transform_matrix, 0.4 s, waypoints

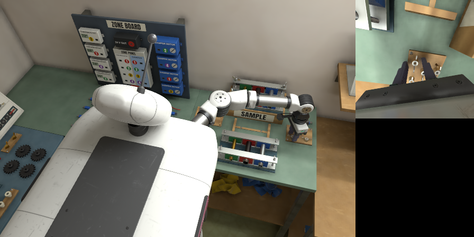R 677 -491 880, 0 0 -100, 92 39 0, 35. Base. Camera -246 -286 2034, 60 24 -76, 29 -95 -8
matrix: -0.388 0.922 -0.002 0.677 0.922 0.388 0.000 -0.491 0.001 -0.002 -1.000 0.880; gripper: 0.035
base: 0.000 0.000 0.000

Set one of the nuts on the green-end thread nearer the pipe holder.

matrix: -0.389 0.921 -0.001 0.677 0.921 0.389 -0.001 -0.491 0.000 -0.001 -1.000 0.871; gripper: 0.000
